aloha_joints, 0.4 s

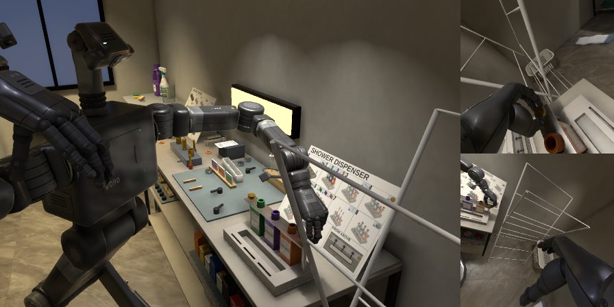R joints 107 67 -39 103 -75 115 -162, 322 -343 548, 0 0 -100, 89 45 0, 96, tips 15 -12 123, 21 106 124, 4 106 125, -13 107 122, -28 104 102. L joints 83 55 -93 99 81 -44 4, 518 202 154, 1 1 -100, -74 67 0, 17, tips 16 -32 123, 24 -66 125, 5 -63 124, -10 -40 61, -21 -39 56. Torso joints 307. Base. Camera 713 -606 736, -43 82 -37, 89 46 -2
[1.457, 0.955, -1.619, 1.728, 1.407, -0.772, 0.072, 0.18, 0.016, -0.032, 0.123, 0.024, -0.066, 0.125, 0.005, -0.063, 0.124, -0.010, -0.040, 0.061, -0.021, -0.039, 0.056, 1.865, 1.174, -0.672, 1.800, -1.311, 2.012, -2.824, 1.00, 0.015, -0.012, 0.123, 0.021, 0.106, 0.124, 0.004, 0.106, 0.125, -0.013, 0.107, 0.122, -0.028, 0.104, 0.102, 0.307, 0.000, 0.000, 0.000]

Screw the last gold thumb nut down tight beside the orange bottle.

[1.411, 0.903, -1.533, 1.549, 1.810, -0.894, -0.626, 0.16, 0.016, -0.032, 0.124, 0.024, -0.066, 0.125, 0.005, -0.063, 0.125, -0.010, -0.040, 0.060, -0.021, -0.039, 0.056, 1.865, 1.175, -0.672, 1.800, -1.311, 2.012, -2.824, 1.00, 0.015, -0.012, 0.123, 0.021, 0.106, 0.124, 0.004, 0.106, 0.125, -0.013, 0.107, 0.122, -0.028, 0.104, 0.102, 0.307, 0.000, 0.000, 0.000]
